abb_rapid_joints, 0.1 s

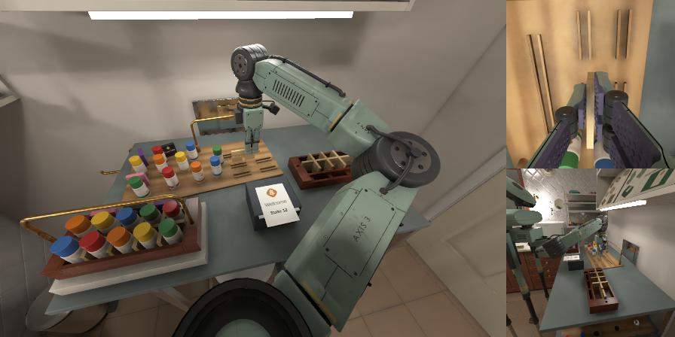R joints 60 107 -70 98 110 -106 -54, 697 -65 85, 1 0 -100, -99 -13 -1, 7. Torso joints 618. Base. Head -8 43. Camera 238 -11 420, 72 -10 -68, -13 -99 0
MoveAbsJ [60.1,106.9,-70.4,98.0,110.0,-105.7,-54.0], vmax, fine, tool0;
g_MoveTo 7.1;
Set_torso [618.4];
Set_base [0.0,0.0,0.0];
Set_head [-7.7,43.1];

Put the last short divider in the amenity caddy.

MoveAbsJ [64.6,107.7,-69.8,99.1,110.1,-105.5,-50.3], vmax, fine, tool0;
g_MoveTo 0.3;
Set_base [0.0,-0.1,0.0];
